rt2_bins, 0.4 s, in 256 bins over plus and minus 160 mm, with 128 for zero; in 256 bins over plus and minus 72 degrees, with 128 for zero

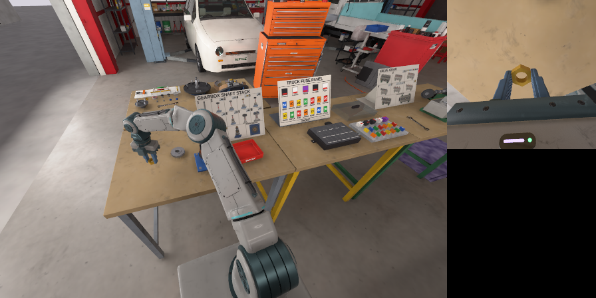R 651 275 100, 0 0 -100, -47 -88 0, 31. Camera 2 124 722, 68 -24 -69, -33 -95 0

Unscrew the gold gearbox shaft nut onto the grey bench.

0 129 176 84 128 128 136 206
